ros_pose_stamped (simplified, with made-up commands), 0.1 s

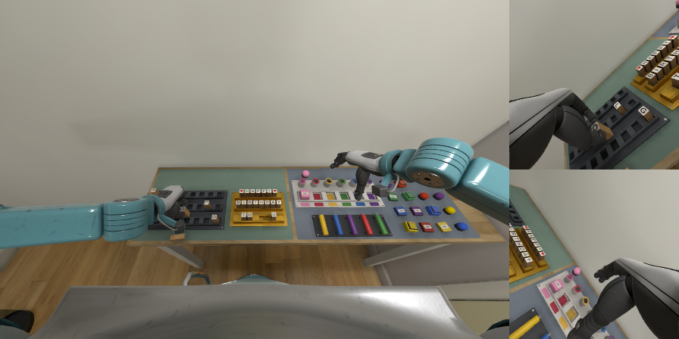R 398 -272 202, 0 -1 -100, 96 30 0, 96, tips 15 -12 123, 21 106 124, 4 106 125. L 341 228 118, 0 0 -100, -100 -1 0, 3, tips 15 -33 124, 16 -59 125, 7 -43 71. Base. Head 0 53. Camera 115 0 624, 61 0 -80, 0 -100 0
right_pose: {position: {x: 0.3983, y: -0.2717, z: 0.2018}, orientation: {x: 0.594, y: 0.805, z: -0.001, w: 0.003}}
right_gripper: {position: 0.0960}
right_thumb: {thumb_x: 0.0150, thumb_y: -0.0120, thumb_z: 0.1231}
right_index: {index_x: 0.0212, index_y: 0.1056, index_z: 0.1243}
right_middle: {middle_x: 0.0040, middle_y: 0.1063, middle_z: 0.1253}
left_pose: {position: {x: 0.3410, y: 0.2277, z: 0.1180}, orientation: {x: 0.710, y: -0.705, z: 0.002, w: 0.001}}
left_gripper: {position: 0.0028}
left_thumb: {thumb_x: 0.0150, thumb_y: -0.0332, thumb_z: 0.1239}
left_index: {index_x: 0.0157, index_y: -0.0586, index_z: 0.1252}
left_middle: {middle_x: 0.0066, middle_y: -0.0434, middle_z: 0.0713}
base: {forward: 0.0000, left: 0.0000, turn_left: 0.000}
head: {pan: 0.001, tilt: 0.920}

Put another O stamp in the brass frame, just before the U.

right_pose: {position: {x: 0.3987, y: -0.2719, z: 0.2017}, orientation: {x: 0.594, y: 0.805, z: -0.001, w: 0.003}}
left_pose: {position: {x: 0.3430, y: 0.1777, z: 0.1280}, orientation: {x: 0.709, y: -0.705, z: 0.001, w: 0.002}}
left_gripper: {position: 0.0000}
left_thumb: {thumb_x: 0.0170, thumb_y: -0.0452, thumb_z: 0.1199}
left_index: {index_x: 0.0178, index_y: -0.0467, index_z: 0.1207}
left_middle: {middle_x: 0.0066, middle_y: -0.0434, middle_z: 0.0688}
